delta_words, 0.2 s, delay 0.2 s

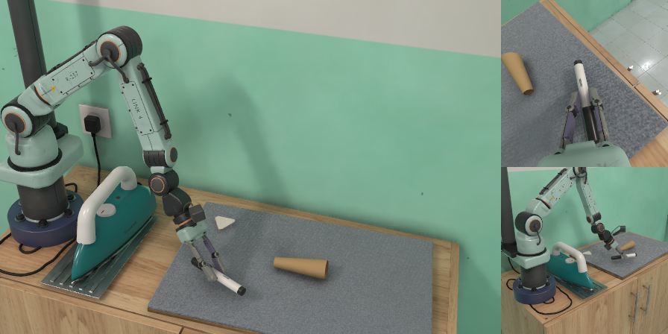R -55 798 863, 51 73 -45, -66 0 -75, 16. Camera 864, 1 54 84, 100 -2 0

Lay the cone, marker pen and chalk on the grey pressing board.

R left 6 up 1 away 1 cw 21 close 8
